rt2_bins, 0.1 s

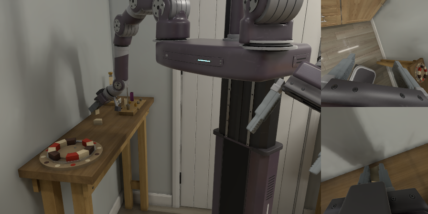R 176 -697 53, 42 -64 -64, -84 -55 0, 24. L 270 372 284, 55 -20 -81, 20 -91 37, 94. Base. Camera 637 569 463, -55 -78 -30, -82 57 -1

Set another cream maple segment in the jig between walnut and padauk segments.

0 134 139 139 128 128 129 255 128 128 128 128 128 128 0 128 128 128
